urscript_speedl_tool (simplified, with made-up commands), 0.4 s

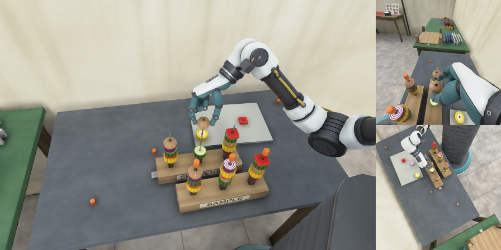R 64 526 465, -4 85 -52, -100 0 7, 20, tips 15 22 124, 15 70 125, 6 45 64, -10 43 57, -22 41 52. Base. Camera 791, 3 76 65, 100 -4 0

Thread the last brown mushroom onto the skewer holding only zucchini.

speedl(in_tool([-0.019, 0.000, 0.040, -0.02, -0.02, 0.01]), a=5)
rq_move(241)
set_thumb([0.000, 0.000, 0.000])
set_index([0.000, 0.000, 0.000])
set_middle([0.000, 0.000, 0.000])
set_ring([0.000, 0.000, 0.000])
set_little([0.000, 0.000, 0.000])
set_base([0.000, 0.000, 0.000])
